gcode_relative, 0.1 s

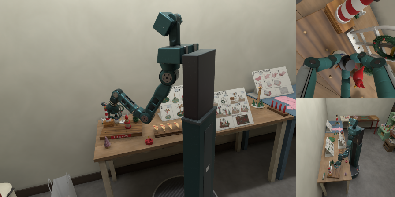R 550 109 161, 35 -37 -86, -32 -91 26, 23, tips 0 -19 152, 17 10 152, -18 10 152. Base. Camera -535 863 783, 64 -68 -36, -75 -65 -10

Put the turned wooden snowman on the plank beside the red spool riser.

G91 G1 X-0.8 Y0.5 Z-6.7 A0.0 B0.0 C0.0 S7.5
M100 (thumb) 0.0 -1.0 0.0
M100 (index) 1.0 0.5 0.0
